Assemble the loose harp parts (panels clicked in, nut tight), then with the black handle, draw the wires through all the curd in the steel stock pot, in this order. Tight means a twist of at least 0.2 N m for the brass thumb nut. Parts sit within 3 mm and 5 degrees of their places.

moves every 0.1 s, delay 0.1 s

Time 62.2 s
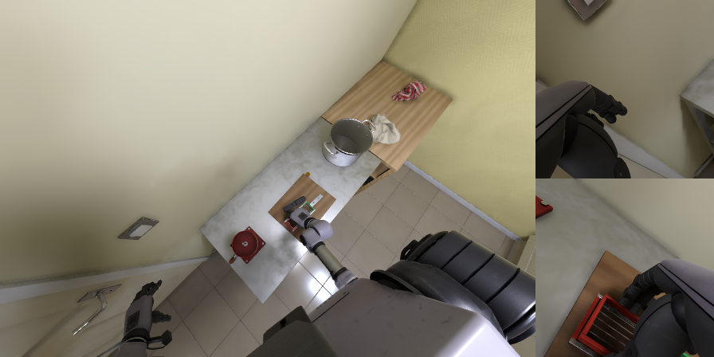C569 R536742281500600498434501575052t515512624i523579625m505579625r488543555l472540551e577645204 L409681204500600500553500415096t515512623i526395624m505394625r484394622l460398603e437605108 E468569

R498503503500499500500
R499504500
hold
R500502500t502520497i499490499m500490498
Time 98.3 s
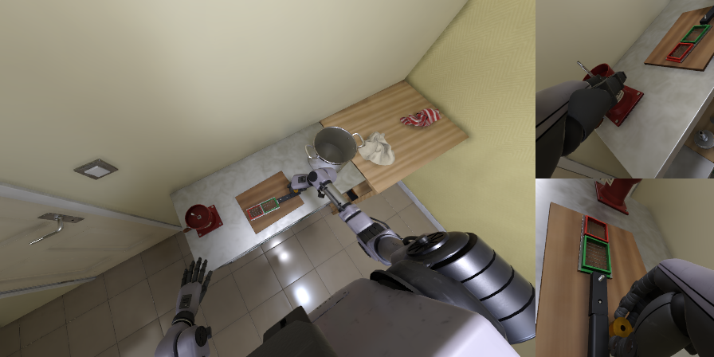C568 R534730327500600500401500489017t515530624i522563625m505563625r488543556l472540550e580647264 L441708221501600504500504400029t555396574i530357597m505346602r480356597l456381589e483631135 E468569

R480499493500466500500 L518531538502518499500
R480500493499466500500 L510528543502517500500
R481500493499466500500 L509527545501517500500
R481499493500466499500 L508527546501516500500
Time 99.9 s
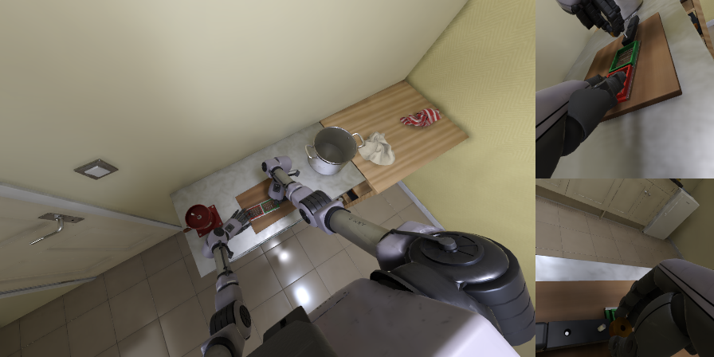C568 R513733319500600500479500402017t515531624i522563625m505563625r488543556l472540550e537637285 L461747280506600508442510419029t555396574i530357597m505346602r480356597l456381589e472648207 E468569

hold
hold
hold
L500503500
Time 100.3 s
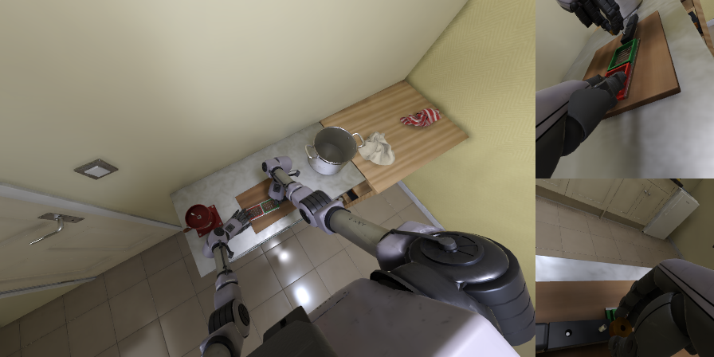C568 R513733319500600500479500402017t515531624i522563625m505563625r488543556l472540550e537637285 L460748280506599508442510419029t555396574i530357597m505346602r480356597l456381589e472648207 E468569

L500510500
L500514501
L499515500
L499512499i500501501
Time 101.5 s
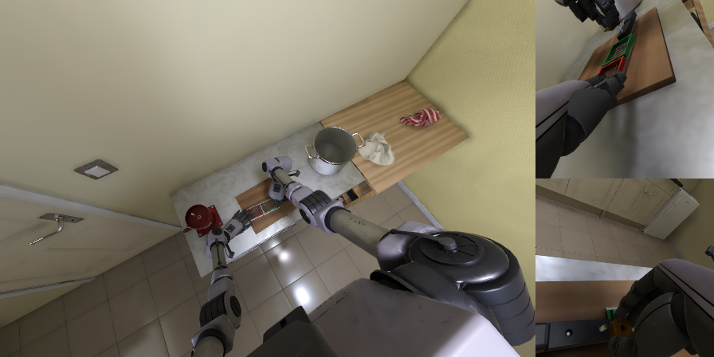C568 R513733319500600500479500402018t514530624i522563625m505563625r488543556l472540550e537637285 L461753281508599512442514420033t555396574i531354594m505342596r480356597l456380589e466647212 E468569

R501500499t502519494 Lm500512514
R503501499 Li499507508m500512514
R505501498 Li499508508m500513514
R505501498 L498507496m500512513
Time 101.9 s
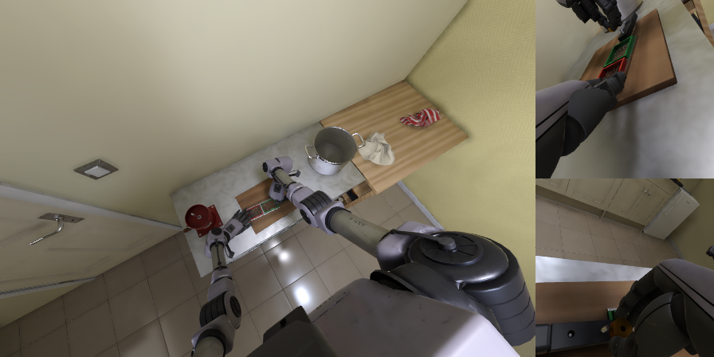C568 R515733319500600500479500402018t514530624i522563625m505563625r488543556l472540550e538638284 L461752281508599512442515420031t555396574i530356597m505344598r480356597l456380589e466647212 E468569

R505502498 Li499505505m500512513
R504502498 Lm500513514
R504502498 L498506496i499505506
Lm500514515
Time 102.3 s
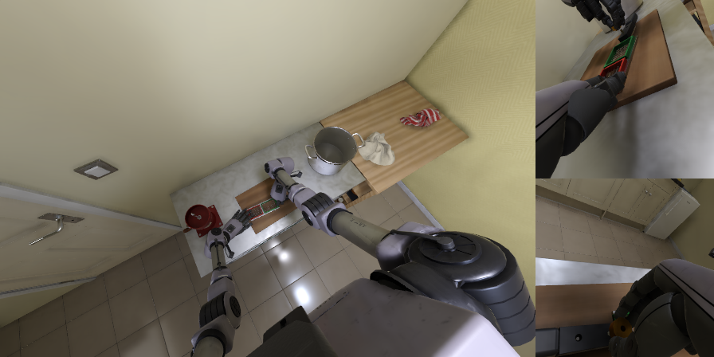C568 R517734318500600500479500402018t514530624i522563625m505563625r488543556l472540550e539639283 L461752281508599512442515420031t555396574i530356596m505344598r480356597l456380588e466647212 E468569

R500502499 L498507496m500515516
R499504499 Lm500516516
R500505499 L498506495m500517517
R500504500
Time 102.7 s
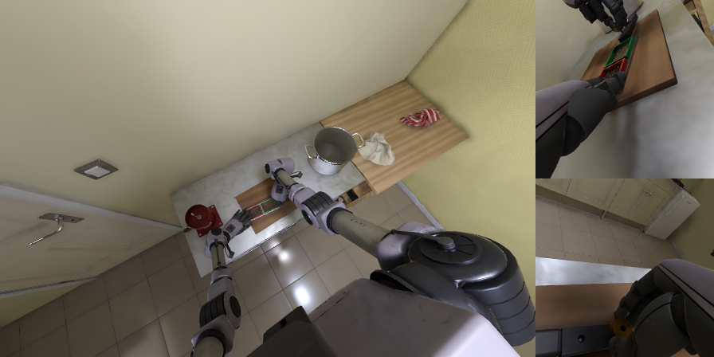C568 R517735318500600500479500402018t514530624i522563625m505563625r488543556l472540550e538638284 L461752281508599513442515420030t555396574i530357597m505344599r480356597l456380588e466647212 E468569

R500504500 L498507495m500517517
R499505500 Lm500518518
R500504499
Li499505504
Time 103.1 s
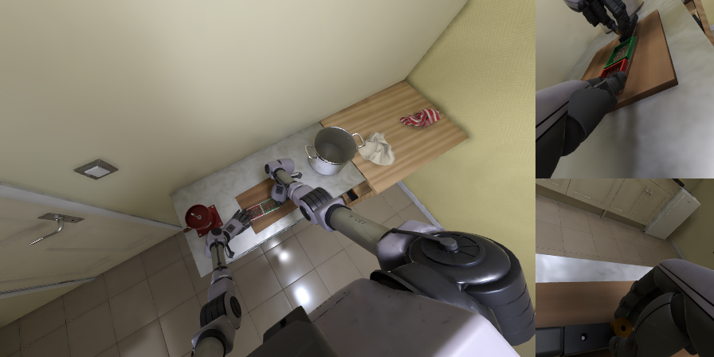C568 R517737318500600500479500402017t514531624i522563625m505563625r488543556l472540550e537636287 L461752281508599513442515420030t555396574i530357598m505345600r480356597l456380588e466647212 E468569

R500500499t503519494i499489497
hold
Li499506505m500518517
Li499505505
Lm500519518
Lm500519518
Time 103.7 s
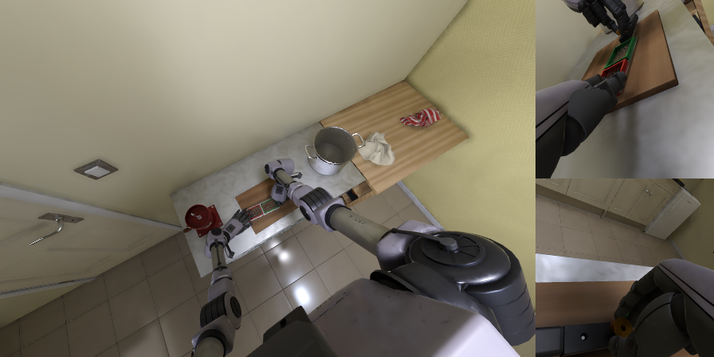C568 R517737318500600500479500402017t514531624i522563625m505563625r488543556l472540550e537636286 L461752281508599513442516420029t555396574i530359598m505345600r480356597l456380588e466647212 E468569

R500501499500502500500t503524491i499487495m500488495 Lm500520518
R500500499500510500500t504529488i499484494m500485494
R500499498500521500500t504530487 L498507494
R500499497500535500500m500485493 Li499504505m500521518
R499499497500547501500t505530487
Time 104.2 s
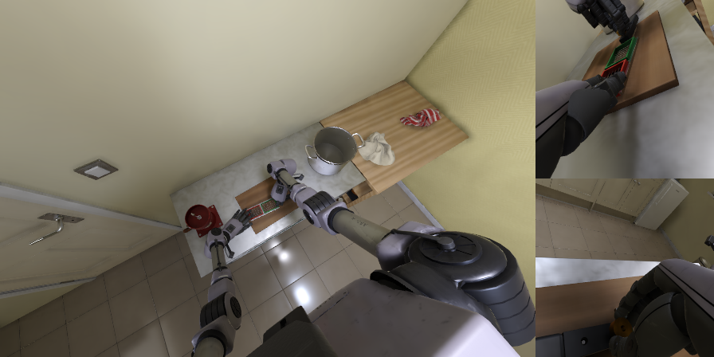C568 R517737318501600500451500413017t514531624i522563625m505563625r488543556l472540550e545642280 L461752281508599513442516420029t555396574i530359599m505346601r480356597l456380588e467647211 E468569

R499499498501554501500 Lm500521518
R499499498500557501500 Li500502503m500521518
R499499499500559501500 Li500501502m500522518
R499499499500558501500 L498507494i500501501l500501500
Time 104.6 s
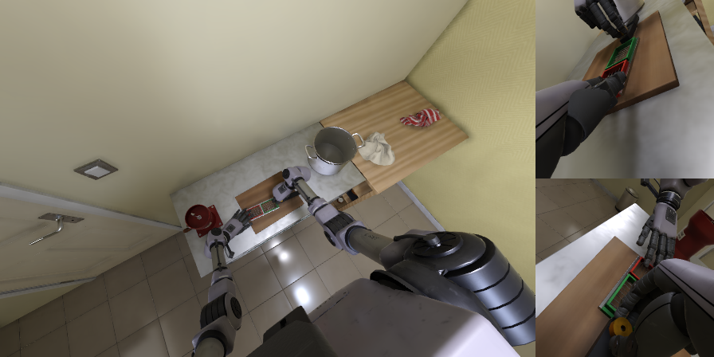C568 R517737317501600500406501465017t514531624i522563625m505563625r488543556l472540550e563649261 L461752281508599513442516420029t555396574i530358599m505346601r480356597l456380588e466647211 E468569

R499499499501559501500 Li500502502m500522519
R498499499501557500500t505529488 L498508494m500522519l500501500
R497499499501552500500 Li500501501l499496495
R497499499501545500500 Li500501501m500523520
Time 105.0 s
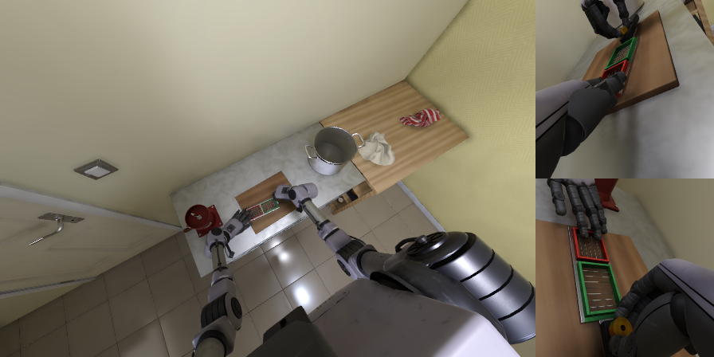C568 R516737317500600499415501553017t514531624i522563625m505563625r488543556l472540550e564650241 L461752281508599513442515420029t555396574i530358599m505346600r480356597l457383591e467647211 E468569

R497499499501541500500 Li500500501
R498499499501538500500
R499500499501534500500 Li500501500m500524520
R499500500501531500500t503520493i499489496m500490496 L498507495i500502502m500524521
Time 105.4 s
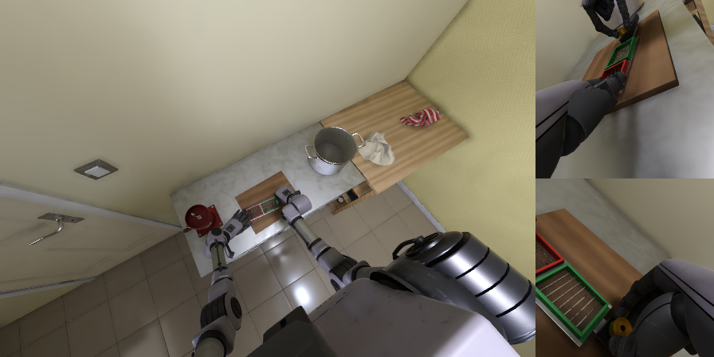C568 R516737317500600499451501587017t515531624i522563625m505563625r488543556l472540550e557649232 L461752281508599513442515420030t555396574i530357598m505345600r480356597l456380589e467647211 E468569

R499500500501527500500t500506498i500497499m500497499 Li500501500
R499500500501520500500t499500500i500501500m500501500 Li500499500m500525521
R499500499501500500500t499500500
R499500499500481500500i500501500m500501500
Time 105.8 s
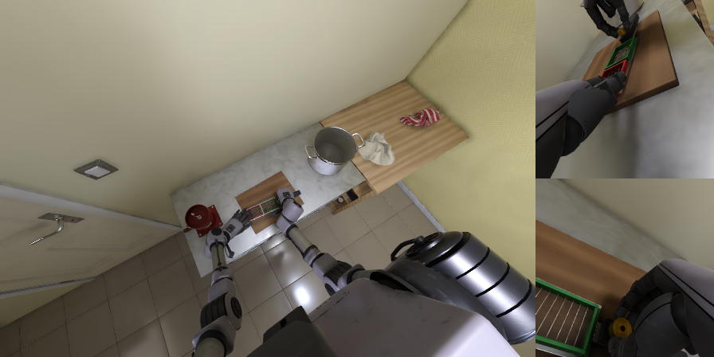C568 R516737317500600500481500598020t514529624i522564625m505564625r488543556l472540550e554649231 L461752281508599513442515420030t555396574i530357597m505346601r480356597l456380589e467647211 E468569

R500500499499472500500t501500500i500501500m500501500 Li500500499
R499499499500469500500t501498500i500503500m500503500 Li500499498m500525521
R499499499500466500500t501495500i500505500m500505500r500498503l500499503 Li500500499m500526521
R500500499500462500500i500503500r500499505l501498505
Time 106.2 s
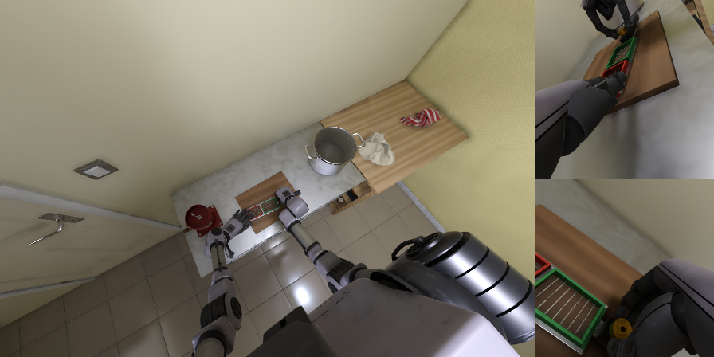C568 R516737317500600500438500579027t515526624i522568625m505568625r488543556l472540551e559650234 L461752281508599513442515420030t555396574i530357596m505346601r480356597l456380589e467647211 E468569

R501500500500458500500t500498500m500502500r500499505l501498506
R502500500500453500500r500499506l500499505
R501500500499450500500l500500504 Lm500526521
R501500499499448500500r500499504l500500502
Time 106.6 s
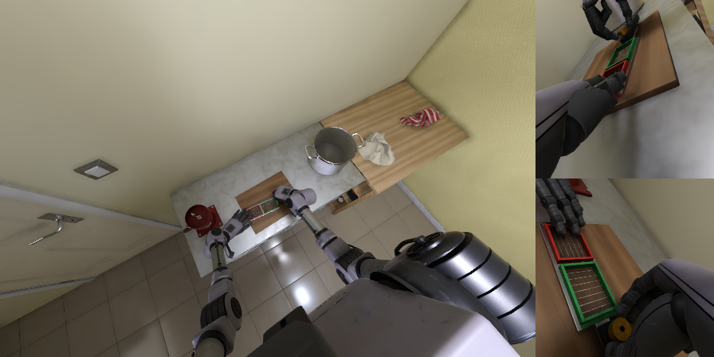C568 R516737317501600501406500534030t515524624i522569625m505570625r489541563l473538558e566650248 L461752281508599513442516420029t555396574i530357597m505346601r480356597l456380589e467647211 E468569

R501500500499446500500r500499502
R501500500499445500500
R501499500499447500500
R501500499499445499500
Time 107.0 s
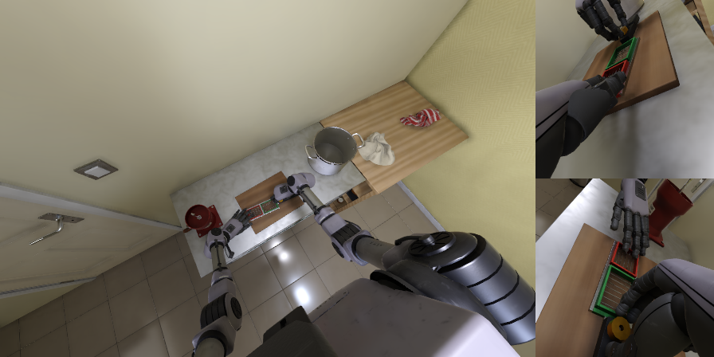C568 R516737318499600502409500458030t515524624i522569625m505570625r489540566l473538559e559648267 L461752281508599513442516420029t555396574i530357597m505346601r480356597l456380589e467647211 E468569

R500501499499446499500 Lm500527521
R500500499499451499500
R501500499499460498500t500507499i500497499m500497499
R500500499499471498500t500501500i500499500m500499500
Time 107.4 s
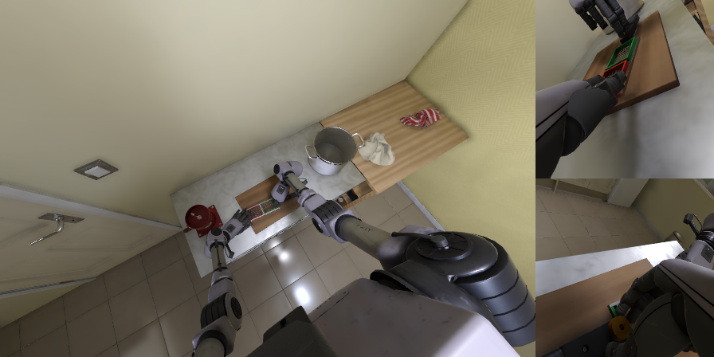C568 R516737318498600501461500408030t515524624i522569625m505570625r489540566l473538559e542640282 L461751281508599514442516420029t555396574i530357597m505347602r480356597l456380588e467647211 E468569

R500500499t500504500i500499500m500498500 L498507494
Rt501511497i500495499m500495498r500500498l500500498
R501501498500499499500t500501500i500499500m500499500r500500501l500500501
Rt500496501i500501501m500501501r500500501l500500501 Lm500526520
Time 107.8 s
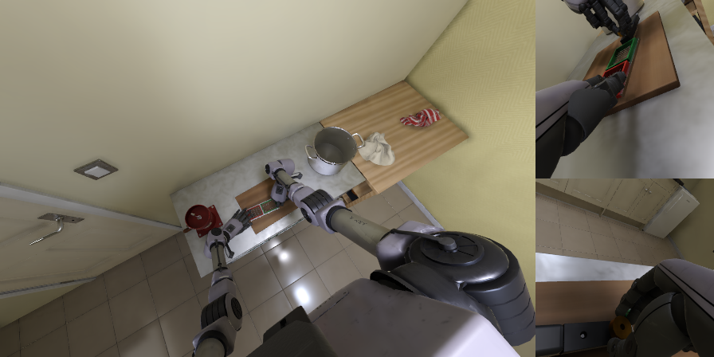C568 R517737318499600500478500402020t515531623i522566625m505566624r489540565l473538558e538637285 L461751281508599513442516420029t555396574i530357597m505347602r480356597l456380588e467647211 E468569

R500500498t500494501i500502501m500502501
hold
Rt500499500
Rt500504500i500496500m500497500
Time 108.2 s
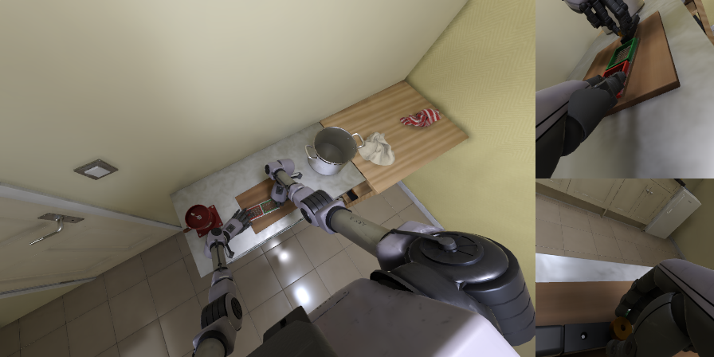C568 R517737318500600501479500402028t515525624i522568626m505568625r489540566l473538559e538638285 L461751281508599513442516420029t555396574i530357597m505347602r480356597l456380588e467647211 E468569

Rt500505500i499494500m500495500 Lm500525520
R499500498500505500500t500505500i499494500m500495500
R499500498500513500500t500504500i500499499m500501500
R500500498500525500500t500506499i500495499m500498499
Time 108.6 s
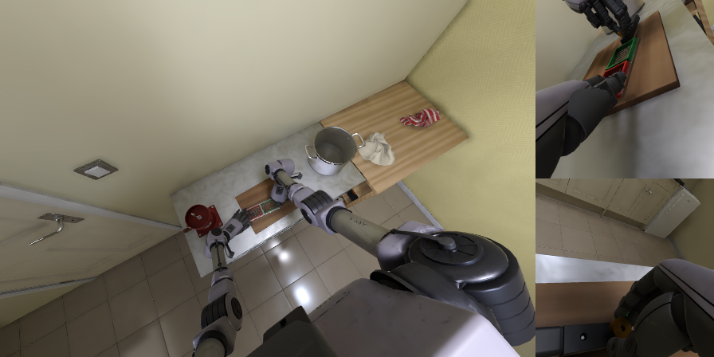C568 R516737317500600501470501404021t515529625i522564626m505565626r489540566l473538559e540639283 L461751281508599513442516420029t555396574i530357597m505347602r480356597l456380588e467647211 E468569

R500500498500538500500t502518494i499489497m500492497r500500498l500500498
R500501497500549500500t504529488i499483494m500485494r500500497
R500500498499555501500t505532486i499482493m500485493r500500497l500500497 L498507494
R500500498500559501500t505532486i498481493m500485493r500500497
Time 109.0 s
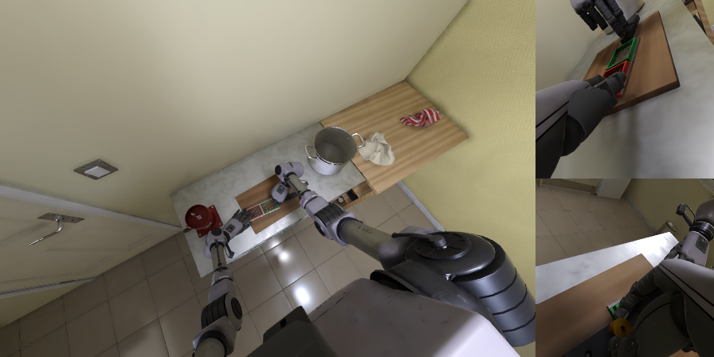C568 R516737317501600501424501435017t514531624i522563626m505563625r489540564l473538558e557647269 L461751281508599513442516420029t555396574i530357597m505347602r480356597l456380588e467647211 E468569

R499500499500558501500r500500497l500500498
R499500499501559501500t505530487i499482493m500485494r500500497l500500498
R499500499501558501500t505528489i499483494m500486495r500500497l500500498
R498500499501555500500t505526490i499484495m500487495r500501497l500501498
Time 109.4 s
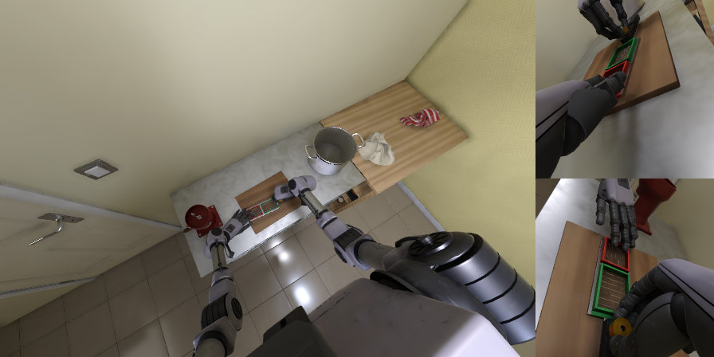C568 R516737317500600499401501513017t514531624i522563626m505563625r489540560l473538555e567650248 L461751281508599513442515420029t555396574i530357597m505347602r480356597l456380588e467647211 E468569

R498500499501550500500t505524491i499485495m500488495l500501498
R497500499501545500500t504522492i499486495m500490495r500501498l500501498
R498500499501539500500t503520493i499487496m500491496r500501498l500501498
R498500499501536499500t502518494i499488496m500492497 Lm500524520
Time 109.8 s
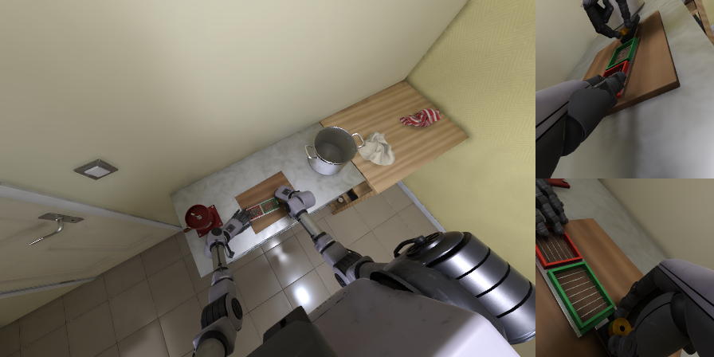C568 R516736317499600499438500579017t515530624i522563626m505563625r488542557l472539552e560650234 L461751281508599513442515420029t555396574i530357597m505347602r480356597l456380588e467647211 E468569

R499501499501533499500t502519494r500502499l500501499
R499501499501530500500t501511497i499493498m500495498r500501500
R500501499501526500500t500501500i500499500m500499500r500499501l500500501
Rt501500500i500501500m500501500l500499501 Lm500525520
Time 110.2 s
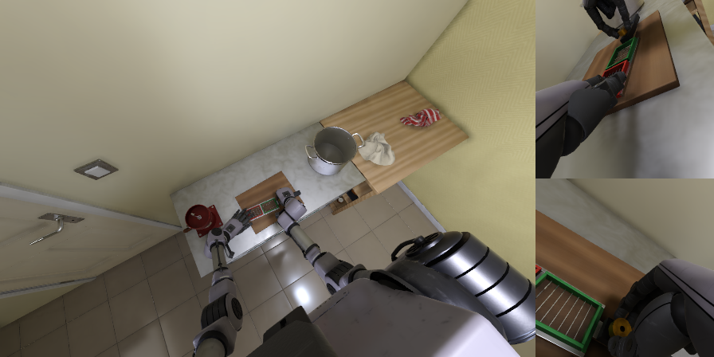C568 R516737317500600500474500596018t515530624i522563626m505563625r488543556l472540551e554649231 L461751281508599513442515420029t555396574i530357597m505346602r480356597l456380588e467647211 E468569

R499501498500493500500t501500500
R499501498500477500500t501500500i500501500m500501500
R499500499500470500500i500501500m500501500
R499499499500469500500t500496499i500504499m500504499
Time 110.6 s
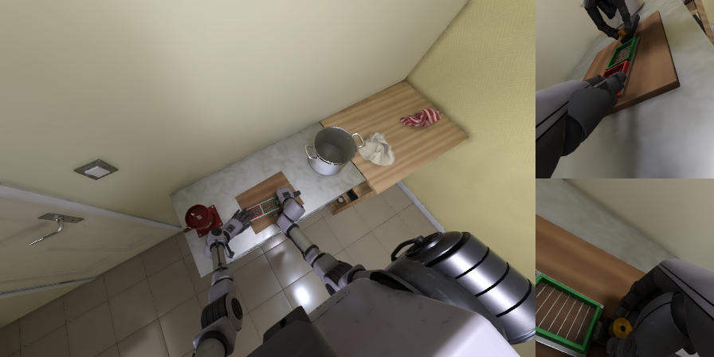C568 R516737317500600500461500592022t516528625i522565626m505565626r488541557l472539552e556649232 L461751281508599513442515420029t555396574i530357597m505347602r480356597l456380588e467647211 E468569

R499499499500467500500t499494499i501506499m500506499r500499504l500499503
R500500499500463500500i500504500m500504500r500499505l500499505
R501500499500458500500t500499500r500499506l500499505
R502500500499453500500m500499500r500500505l500499504 Lm500524519
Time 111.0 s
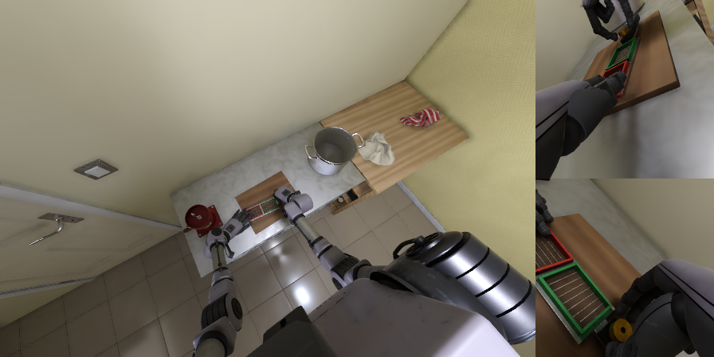C568 R516737317500600501421500561032t515523624i523570626m505570625r489540561l473538556e564650239 L461751281508599513442515420029t555396574i530357597m505347602r480356597l456380588e467647211 E468569

R502500500499449500500m500499500r500500504
R502500500499446500500
R501500499499446500500l500500501
R500500500499447500500
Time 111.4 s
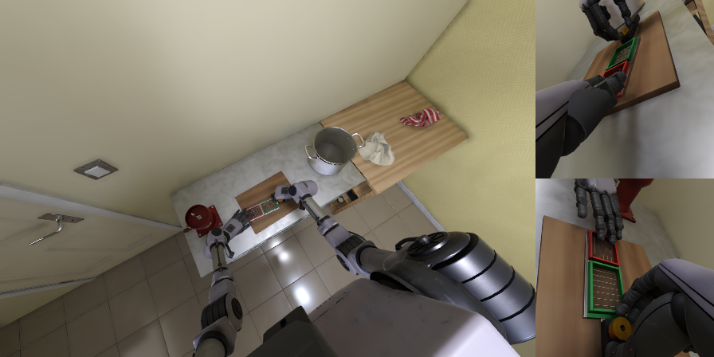C568 R516737317500600501400500492031t515524624i523570626m505569625r489540566l473537559e564650258 L461751281508599513442515420029t555396574i530357597m505347602r480356597l456380588e467647211 E468569

R500500500499446500500
R501500500499445499500
R500500499499445499500t500499500i500498499
R500500499499451499500
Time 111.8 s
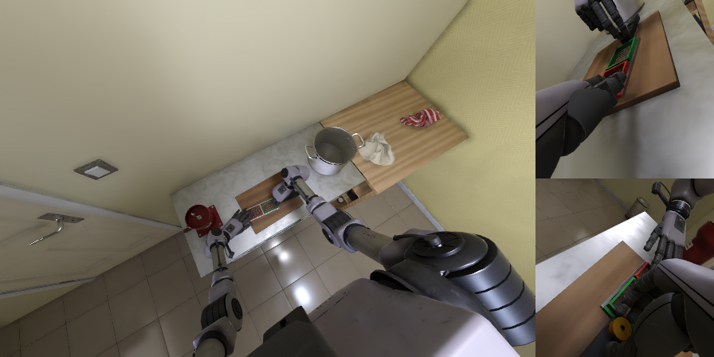C568 R516737317499600501435500424031t515524624i523570626m505569625r489540566l473537559e549644276 L461751281508599513442515420029t555396574i530357597m505347602r480356597l456380588e467647211 E468569

R500500500499461498500t500507499i500495499m500497499l500500499
R501500499499476498500t500501500i500499500m500499500l500501500 Lm500523519
Rt500503500m500499500
R502500498500497499500t501512497i500494499m500494498r500500498l500500499
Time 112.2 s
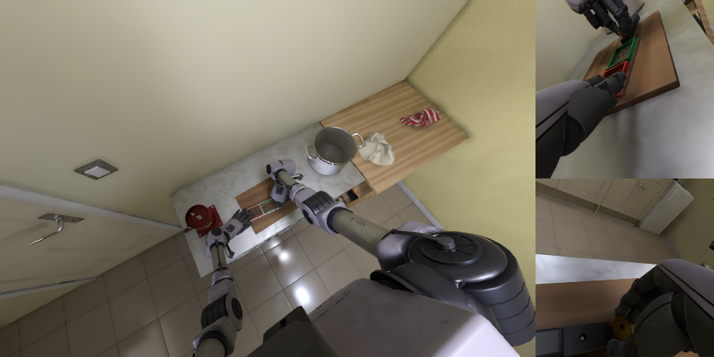C568 R516737318499600500478500402026t515526624i522567625m505568625r489540566l473538559e538637285 L461751281508599513442515420029t555396574i530357597m505347602r480356597l456380588e467647211 E468569

Rt502523493i499489497m500489496r500500497l500500497
Rt499497501i500502501m500501501r500500501l500500501
Rt500494502i500504501m500504502l500500502
Ri500503501
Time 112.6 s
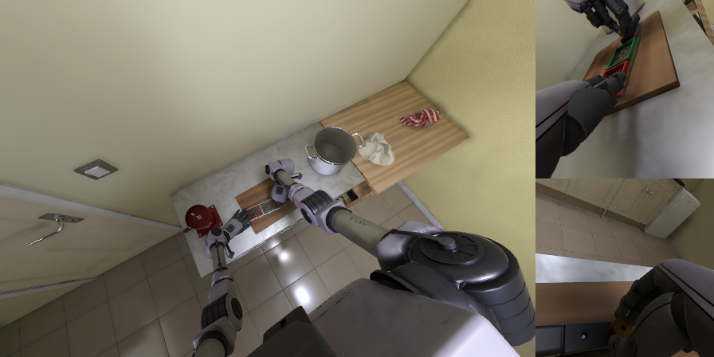C568 R517737317499600500479500402024t515528624i522567625m505567625r489540565l473538559e538638285 L461751281508599513442515420029t555396574i530357597m505347602r480356597l456380588e467647211 E468569

Rt501512497i499494498m500494498r500500499l500500499
R499501499t502526491i499486496m500487495r500500497l500500497 Lm500523519
Rt499500500i500499500m500499500r500500501l500499500
Rt501508498i500498499m500497499r500500501l500500501
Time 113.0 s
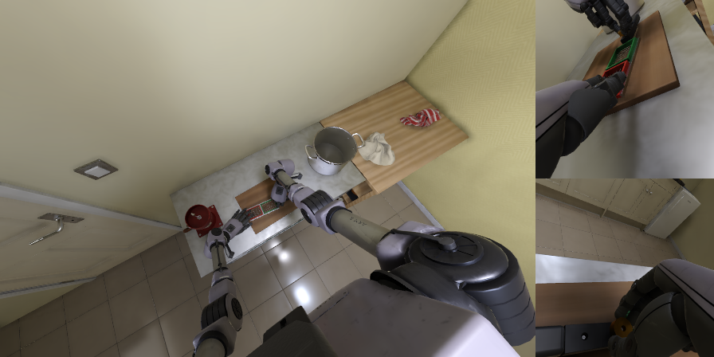C568 R517737317500600500479500402019t515531624i522564625m505565625r489540564l473538558e538637285 L461751281508599513442515420029t555396574i530357597m505347602r480356597l456380588e467647211 E468569

Rt502520494i499491498m500491497r500500498l500500499
Rt504532487i499485495m500485494
R499500498500506500500m500486494r500500497l500500497
R499500498500515500500t503531487i499484495m500485494r500500497
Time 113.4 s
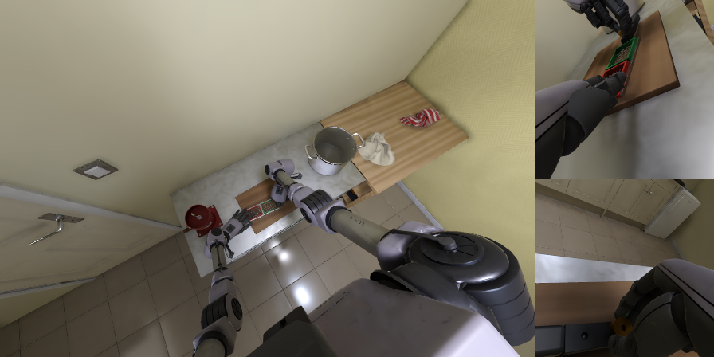C568 R516737318500600500478500402017t516532624i522564625m505564624r489540563l473538557e539638284 L461751281508599513442515420029t555396574i530357597m505347602r480356597l456380588e467647211 E468569

R499500498500528500500t503531486l500500498
R499500498500541500500r500500497l500500498
R500500498500550500500 Lm500523518
R500500498500556501500r500501497l500501498
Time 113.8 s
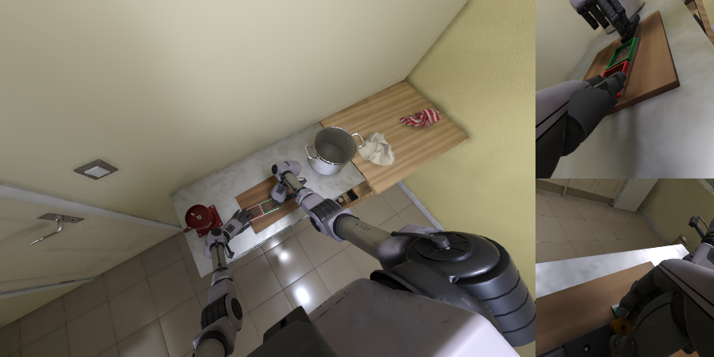C568 R516737317501600500435501424017t514532624i522563625m505564625r489540559l473538554e553646273 L461751281508599513442515420029t555396574i530357597m505347602r480356597l456380588e467647211 E468569

R499500498500557501500
R499500499500558501500
R499500499501559501500t506530487i499486494m500486493r500501499l500501498 Lm500523519
R499500499501557500500t506529488i499486495m500486494
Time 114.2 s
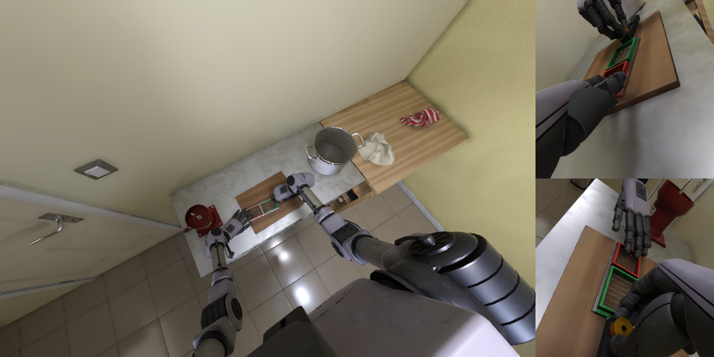C568 R516737317500600499400500508017t514532624i522563625m505564625r488541557l473539552e566650252 L461751281508599513442515420029t555396574i530357597m505347602r480356597l456380588e467647211 E468569

R498499499501553500500
R497499499501548500500
R497500500501543499500
R498500500501538499500
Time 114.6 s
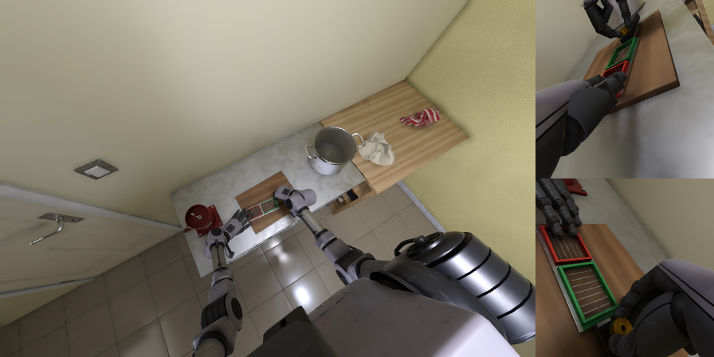C568 R516737317500600499430501572017t515532624i522563625m505564625r488542556l472539551e561650236 L461751281508599513442515420029t555396574i530357597m505347602r480356597l456380588e467647211 E468569

R499500500501534499500
R500501500501532499500t504528488r500501499l500501500
R500501500501529499500t502514496i499493498m500493498
R500500500501526500500t499500500i500499500m500501500r500499500l500499500 L499507495m500523520
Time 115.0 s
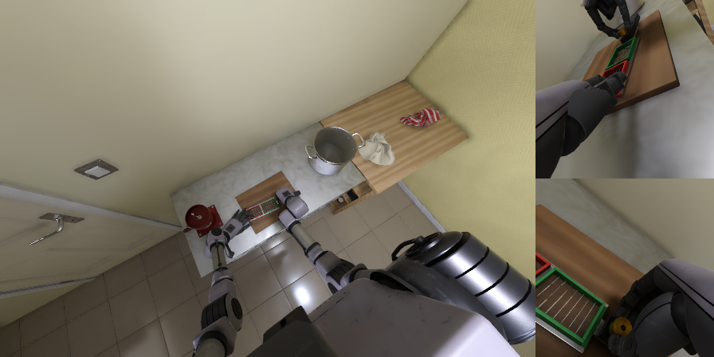C568 R516737317500600499466501594017t516532624i522564625m505564625r488543556l472540551e555649231 L461751281508599513442515420029t555396574i530357597m505346601r480356597l456380588e467647211 E468569

R500500500501511500500t499500500i500501500r500499501l500499500
R500501499500489500500t500500499m500501500
R500500499500475500500i500501500m500501500 Lm500524520
R500500499500470500500t500500499i500502500m500502500
